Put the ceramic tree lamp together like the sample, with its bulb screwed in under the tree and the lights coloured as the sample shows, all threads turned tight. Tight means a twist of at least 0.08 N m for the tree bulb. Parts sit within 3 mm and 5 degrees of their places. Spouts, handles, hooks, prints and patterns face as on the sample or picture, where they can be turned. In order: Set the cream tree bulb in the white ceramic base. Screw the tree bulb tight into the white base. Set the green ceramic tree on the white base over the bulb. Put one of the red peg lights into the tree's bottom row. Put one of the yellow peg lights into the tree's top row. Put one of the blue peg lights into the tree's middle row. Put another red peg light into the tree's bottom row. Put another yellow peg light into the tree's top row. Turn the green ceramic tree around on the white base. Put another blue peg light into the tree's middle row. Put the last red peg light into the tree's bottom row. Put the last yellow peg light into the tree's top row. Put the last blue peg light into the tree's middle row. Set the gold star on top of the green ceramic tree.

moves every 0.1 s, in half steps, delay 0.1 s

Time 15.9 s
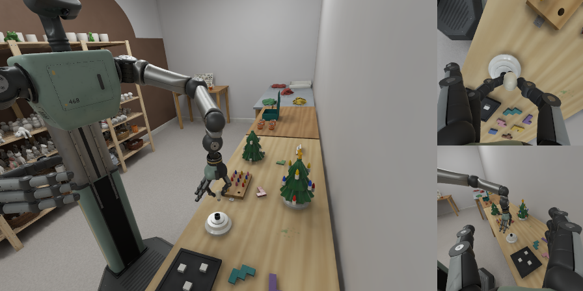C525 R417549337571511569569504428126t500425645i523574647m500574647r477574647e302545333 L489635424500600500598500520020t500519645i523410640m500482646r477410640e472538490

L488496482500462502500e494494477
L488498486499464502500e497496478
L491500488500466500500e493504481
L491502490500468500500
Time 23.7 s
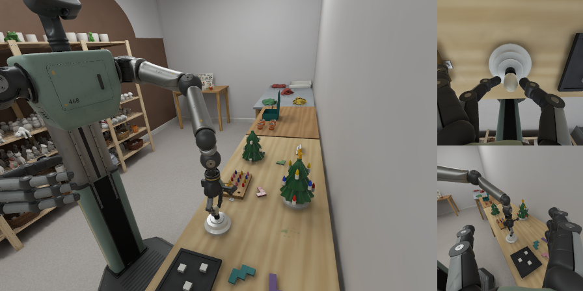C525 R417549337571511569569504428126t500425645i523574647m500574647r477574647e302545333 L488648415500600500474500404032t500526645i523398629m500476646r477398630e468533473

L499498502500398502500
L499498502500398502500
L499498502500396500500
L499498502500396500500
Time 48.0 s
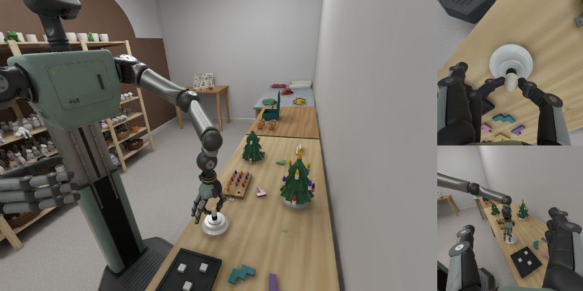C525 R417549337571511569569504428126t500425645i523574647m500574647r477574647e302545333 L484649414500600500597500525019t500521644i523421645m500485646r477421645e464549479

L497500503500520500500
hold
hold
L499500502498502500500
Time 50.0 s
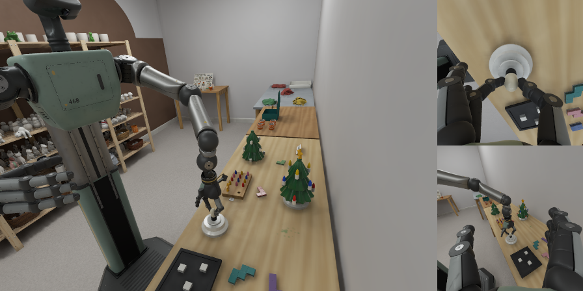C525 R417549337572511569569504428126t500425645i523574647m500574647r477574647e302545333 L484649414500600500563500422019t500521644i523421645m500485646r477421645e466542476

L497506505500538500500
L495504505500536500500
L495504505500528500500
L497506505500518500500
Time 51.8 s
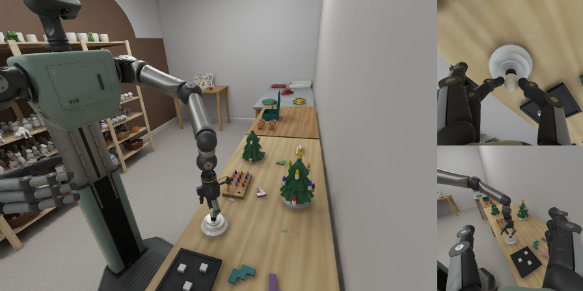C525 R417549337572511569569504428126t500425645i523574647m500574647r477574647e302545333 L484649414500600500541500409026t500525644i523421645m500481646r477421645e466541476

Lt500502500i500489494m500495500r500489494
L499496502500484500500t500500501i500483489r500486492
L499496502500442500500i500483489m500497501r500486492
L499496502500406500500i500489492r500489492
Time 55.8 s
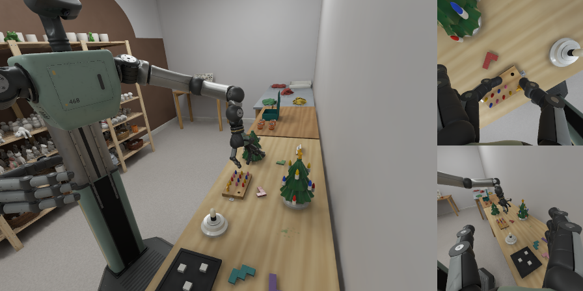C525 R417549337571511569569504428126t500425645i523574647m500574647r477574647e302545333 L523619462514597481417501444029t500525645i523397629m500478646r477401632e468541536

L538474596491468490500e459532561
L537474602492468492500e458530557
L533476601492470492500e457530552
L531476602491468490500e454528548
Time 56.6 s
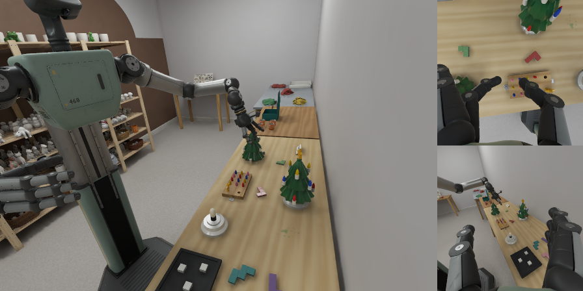C525 R417549337571512569569504428126t500425645i523574647m500574647r477574647e302545333 L538610505537591480451500413031t500525645i523399630m500477647r477401632e448551561

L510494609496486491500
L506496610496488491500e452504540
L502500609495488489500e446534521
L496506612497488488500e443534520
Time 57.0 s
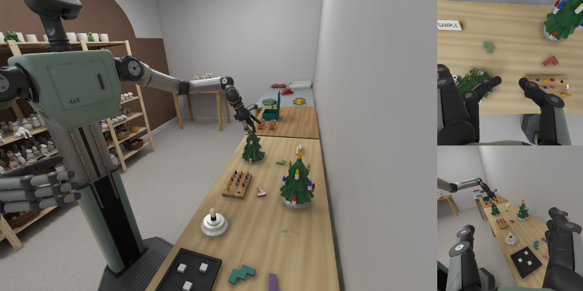C525 R417549337571512569569504428126t500425645i523574647m500574647r477574647e302545333 L540609528545587480461500408031t500525645i523399630m500477647r477401632e437551570

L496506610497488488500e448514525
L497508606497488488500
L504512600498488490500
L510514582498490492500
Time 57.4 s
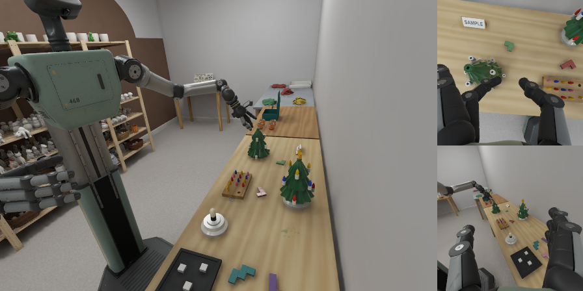C525 R417549337571512569569504428126t500425645i523574647m500574647r477574647e302545333 L540611552553583482468500405031t500525645i523399630m500477647r477401632e427554575

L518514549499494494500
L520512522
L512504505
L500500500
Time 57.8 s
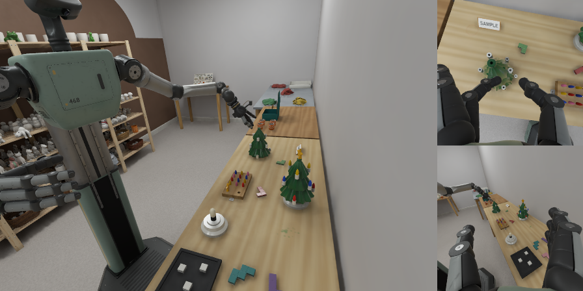C525 R417549337572512569569504428126t500425645i523574647m500574647r477574647e302545333 L544614561557581483472500404031t500525645i523399630m500477647r477401632e429554574

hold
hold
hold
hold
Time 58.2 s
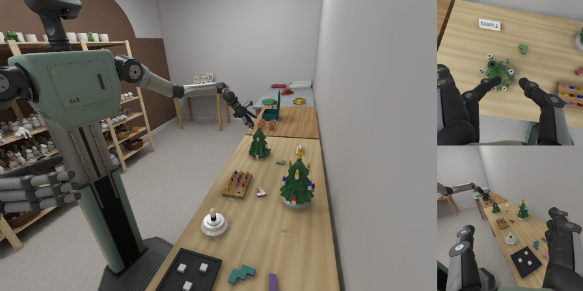C525 R417549337571512569569504428126t500425645i523574647m500574647r477574647e302545333 L544614561557581483472500404031t500525645i523399630m500477647r477401632e428554574

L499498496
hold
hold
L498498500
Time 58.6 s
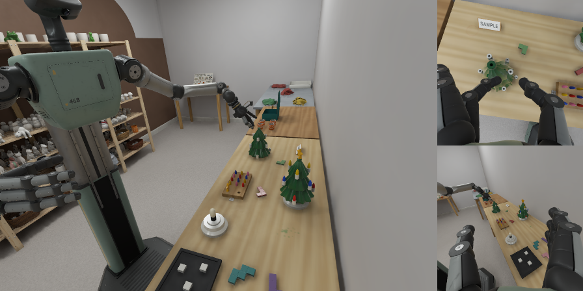C525 R417549337572512569569504428126t500425645i523574647m500574647r477574647e302545333 L544614561557581483472500404031t500525645i523399630m500477647r477401632e429554574

L510498508
L525500517
L539500526
L548498529
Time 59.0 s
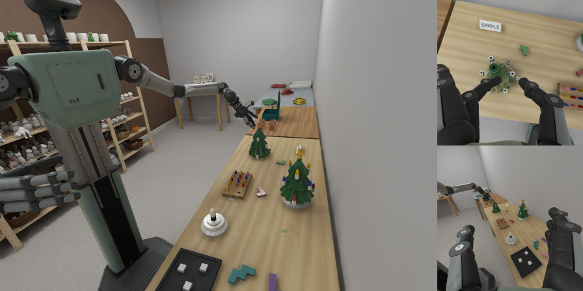C525 R417549337572512569569504428126t500425645i523574647m500574647r477574647e302545333 L548614563557581483472500404031t500525645i523399630m500477647r477401632e434551572

L541496525
L525496517
L508496508
hold
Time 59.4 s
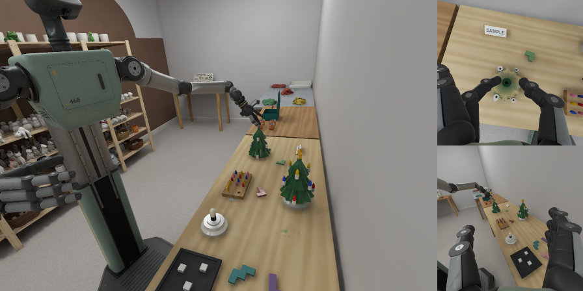C525 R418549337571512569569504428126t500425645i523574647m500574647r477574647e302545333 L556614568557581483472500404031t500525645i523399630m500477647r477401632e442548568

hold
hold
L495510503
L493522506
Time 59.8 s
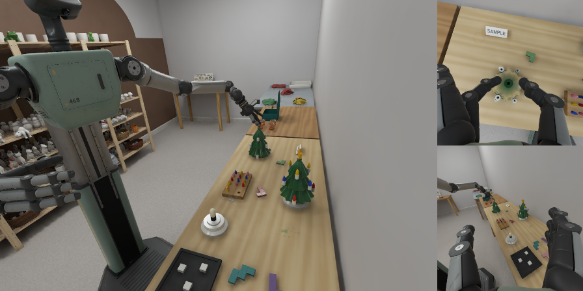C525 R417549337572512569569504428126t500425645i523574647m500574647r477574647e302545333 L556614568557581483472500404031t500525645i523399630m500477647r477401632e442548568

L493528504500502500500
L496526501
L498516500500500500500
L496510499
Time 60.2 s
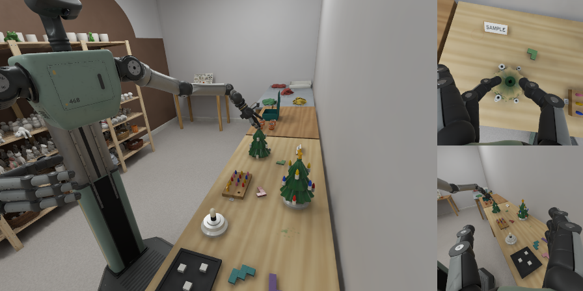C525 R417549337572512569569504428126t500425645i523574647m500574647r477574647e302545333 L556621569556581483471500404031t500525645i523399630m500477647r477401632e443550566

hold
hold
hold
Lt500498500m500502500r500496497
Lt500495500m500505500
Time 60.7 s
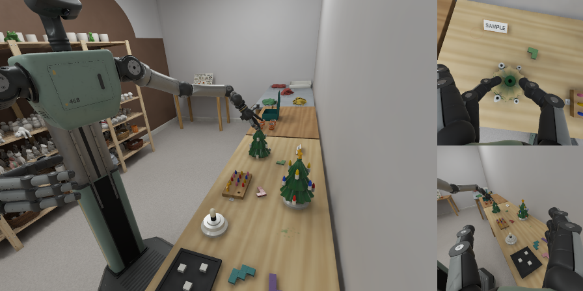C525 R417549337571512569569504428126t500425645i523574647m500574647r477574647e302545333 L556621569556581483471500404031t500525645i523399630m500477647r477401632e443550566

Lm500505500
Lt500495500m500505500
Lt500495500m500505500
Lt500495500m500505500
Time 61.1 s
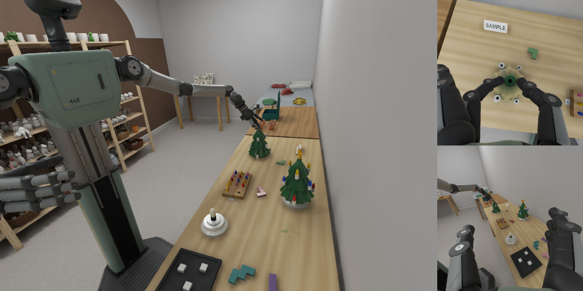C525 R417549337571512569569504428126t500425645i523574647m500574647r477574647e302545333 L556621569556581483471500404020t500520645i523399630m500482647r477398629e443550566

Lt500495500m500505500
Lt500497499i500499499m500506498
L498498500t500489495i500501501m500519491r500503503
Lt500481490i500504504m500530483r500506505
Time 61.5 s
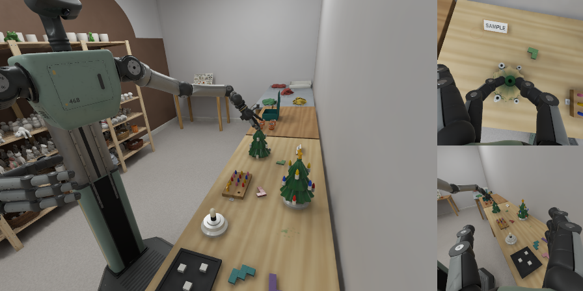C525 R417549337571512569569504428126t500425645i523574647m500574647r477574647e302545333 L556621569556581483471500404014t500517645i523399631m500485647r477398630e443550566

Lt500478489i500507506m500533481r500506505
Li500508506r500506505
L496494499r500506505
Li500506504r500506505
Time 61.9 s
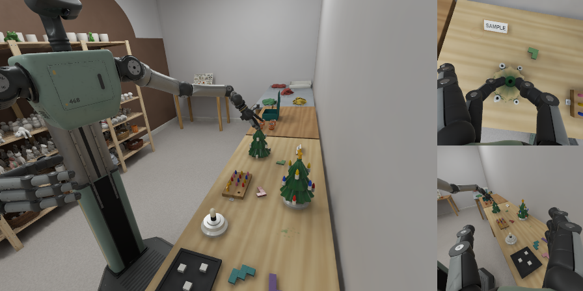C525 R417549337572512569569504428126t500425645i523574647m500574647r477574647e302545333 L556621569556581483471500404012t500516644i523407637m500486646r477405636e443550566

Li500507504r500506504
hold
Li500506504r500503502
Li500506503r500504503
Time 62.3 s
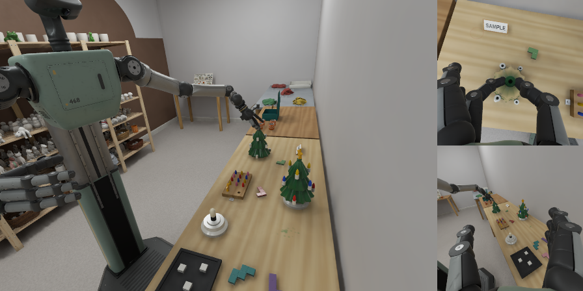C525 R417549337571512569569504428126t500425645i523574647m500574647r477574647e302545333 L556621569556581483471500404012t500516644i523414641m500486646r477411640e443550566

L498494500
L496492501i500502501r500501501
L496490501i500503501r500498499
L496484499
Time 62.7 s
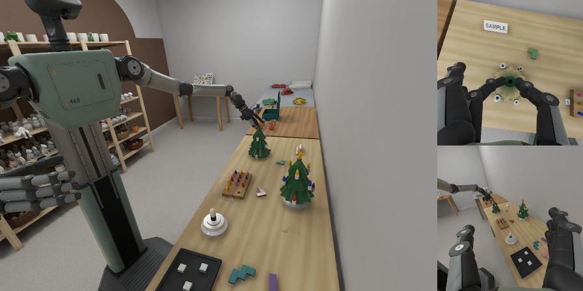C525 R417549337571512569569504428126t500425645i523574647m500574647r477574647e302545333 L556621569556581483471500404012t500516644i523419644m500486646r477413641e443550567

L498472499
L496464499
L494454499
L493448496
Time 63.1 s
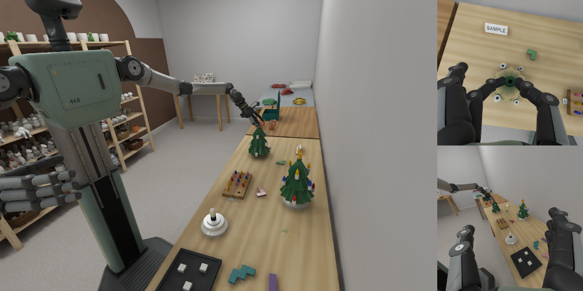C525 R417549337571512569569504428126t500425645i523574647m500574647r477574647e302545333 L556615569556581483471500404012t500516644i523421645m500486646r477411640e442548569

L491442490500502500500e494480516
L488438482500504500500e492478518
L483436473500506500500e490482517
L477442462500510500500e489488515
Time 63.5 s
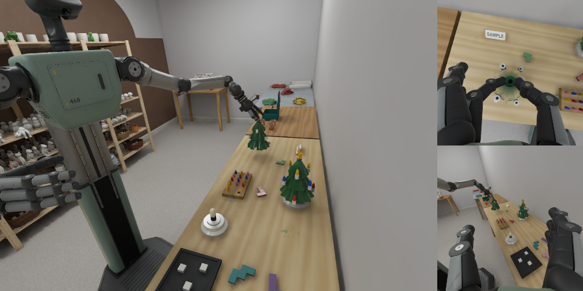C525 R417549337571512569569504428126t500425645i523574647m500574647r477574647e302545333 L554604565556581482469500405012t500516644i523421645m500486646r477411640e439544573

L474446451500514498500
L467454440500518500500
L462464429498520500500
L457470418498522500500
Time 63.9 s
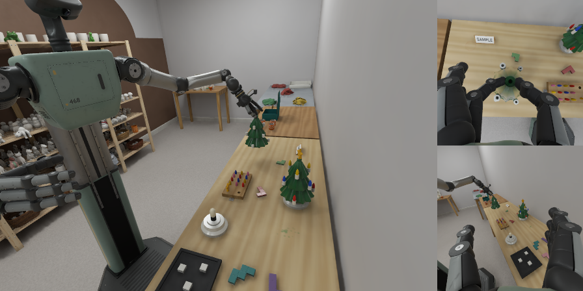C525 R417549337571512569569504428126t500425645i523574647m500574647r477574647e302545333 L548594553553581475458500409012t500516644i523421645m500486646r477411640e436545575

L454480410498526500500
L453484406500528498500
L452492403500528500500e495510497
L452494403498528500500e501506496
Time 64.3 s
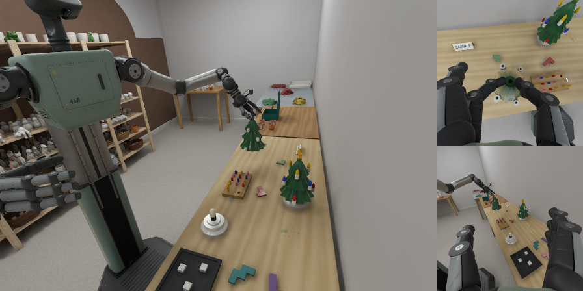C525 R417549337571512569569504428126t500425645i523574647m500574647r477574647e302545333 L538592532548581466441500419012t500516644i523421645m500486646r477411640e434548574

L451492401498528500500e505502495
L449494401500528500500e509486502
L449494401500528500500e513480503
L449496401498530500500e519486495
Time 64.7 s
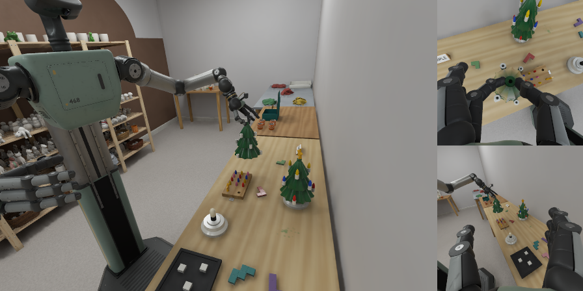C525 R417549337571512569569504428126t500425645i523574647m500574647r477574647e302545333 L528592510539581457425501433012t500516644i523421645m500486646r477411640e435547574

L451494401498530500500
L451494401498528500500
L452494403498526499500
L451494401498528499500
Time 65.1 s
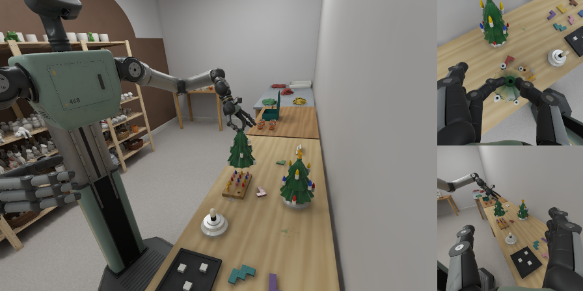C525 R417549337571512569569504428126t500425645i523574647m500574647r477574647e302545333 L518592488529581449413500451012t500516644i523421645m500486646r477411640e440547571

L452494403498528500500
L454492404500528500500e542502461
L455494408500526500500e543504455
L459494415498524500500e538506454
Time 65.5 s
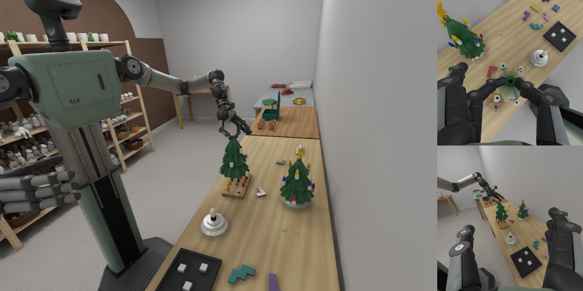C525 R417549337571512569569504428126t500425645i523574647m500574647r477574647e302545333 L508592467518581445405500469012t500516644i523421645m500486646r477411640e449548562

L461494423498522500500e535504457
L465494432500520500500e533500459
L470496445500516500500e528498464
L477494456498512499500e520502471
